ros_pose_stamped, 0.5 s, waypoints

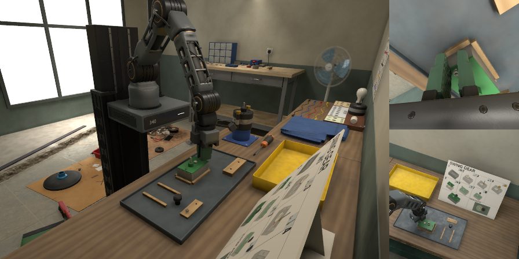R 496 -75 60, 1 0 -100, 95 -32 1, 13. Base. Camera 932 -618 432, -62 69 -37, 74 67 2
pose: {position: {x: 0.4959, y: -0.0754, z: 0.0602}, orientation: {x: 0.813, y: 0.582, z: 0.003, w: 0.003}}
gripper: {position: 0.0126}
base: {forward: 0.0000, left: 0.0000, turn_left: 0.000}

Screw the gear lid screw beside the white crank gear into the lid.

pose: {position: {x: 0.4813, y: -0.0787, z: 0.0604}, orientation: {x: 0.408, y: 0.913, z: 0.000, w: 0.002}}
gripper: {position: 0.0000}
base: {forward: 0.0001, left: 0.0000, turn_left: 0.000}
